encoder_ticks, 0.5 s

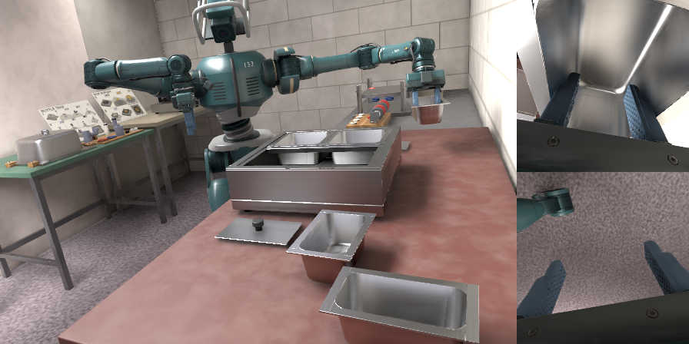R joints 115 50 -101 126 -72 88 -15, 344 -171 176, 0 0 -100, 100 -1 0, 86. L joints 110 87 -107 78 -78 72 -31, 458 579 138, 40 -14 -91, 34 94 1, 49. Torso joints 305. Base. Camera 1636 -51 383, -96 6 -29, 10 99 -14
3362,2620,901,3484,1234,3049,1874,86,3304,3041,836,2933,1164,2870,1691,49,305,0,0,2048

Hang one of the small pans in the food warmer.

3362,2621,902,3484,1235,3049,1873,86,3373,2898,788,3010,1165,2856,1879,55,305,0,0,2048
